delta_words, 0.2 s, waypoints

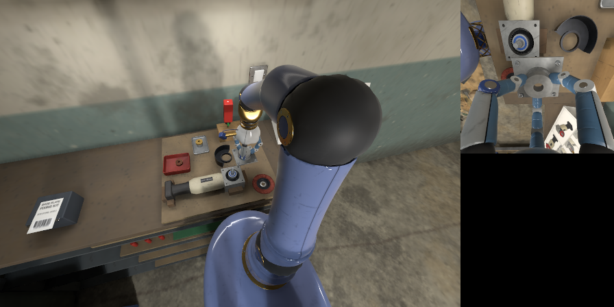R 61 533 429, 0 100 1, 29 -1 96, 39, tips 0 -27 146, 26 15 147, -23 13 146. Base. Head -14 52. Camera 697, 0 78 62, 100 0 0

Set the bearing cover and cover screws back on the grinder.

R left 31 up 12 near 36 tipnear 1 close 15t500509497i487491494m512493495 B500500500 E499500
